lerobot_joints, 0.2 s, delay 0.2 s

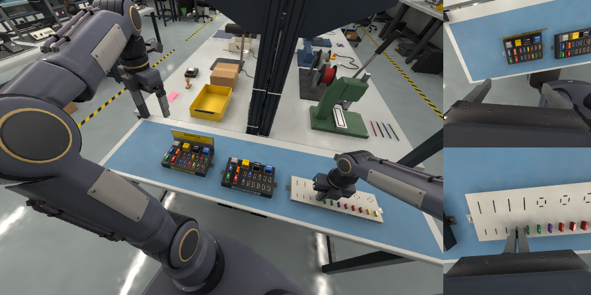R joints 8 38 27 100 -43 59 27, 466 -138 44, 0 0 -100, 27 -96 0, 4. L joints 9 -6 -14 77 -20 100 -28, 299 455 338, 0 0 -100, 0 -100 0, 110. Torso joints 479. Base. Camera 39 41 650, 56 34 -76, 52 -85 0
{"right_j1.pos": 7.9, "right_j2.pos": 38.4, "right_j3.pos": 27.3, "right_j4.pos": 100.5, "right_j5.pos": -43.4, "right_j6.pos": 58.6, "right_j7.pos": 27.4, "right_grip.pos": 4, "left_j1.pos": 8.6, "left_j2.pos": -6.0, "left_j3.pos": -14.2, "left_j4.pos": 77.2, "left_j5.pos": -20.2, "left_j6.pos": 100.0, "left_j7.pos": -27.8, "left_grip.pos": 100, "t1.pos": 479.3, "forward.pos": 0.0, "left.pos": 0.0, "turn_left.pos": 0.0}

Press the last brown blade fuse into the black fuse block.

{"right_j1.pos": -2.2, "right_j2.pos": 38.4, "right_j3.pos": 28.8, "right_j4.pos": 100.1, "right_j5.pos": -40.6, "right_j6.pos": 62.3, "right_j7.pos": 36.3, "right_grip.pos": 0, "left_j1.pos": 8.6, "left_j2.pos": -6.0, "left_j3.pos": -14.2, "left_j4.pos": 77.2, "left_j5.pos": -20.2, "left_j6.pos": 100.0, "left_j7.pos": -27.8, "left_grip.pos": 100, "t1.pos": 479.3, "forward.pos": -0.1, "left.pos": -0.1, "turn_left.pos": 0.0}
